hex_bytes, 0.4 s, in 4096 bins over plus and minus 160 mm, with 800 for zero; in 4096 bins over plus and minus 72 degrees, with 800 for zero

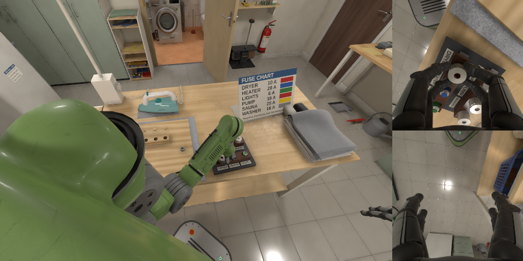R 591 564 24, 0 100 1, -29 -1 96, 126, tips 18 -74 147, 18 74 147, -18 74 147, -18 -74 147. L 130 705 362, 0 100 0, -64 0 77, 22, tips 19 18 146, 18 -20 146, -18 -18 146, -18 19 146. Base. Head 37 53. Camera 769, 0 80 60, 100 0 0

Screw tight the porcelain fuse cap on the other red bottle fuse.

800800800800800800000800800800800800800800800800800800800800800800800800800FFF8007827CF8008CC7B68008B97B780074F7B6800800800800800
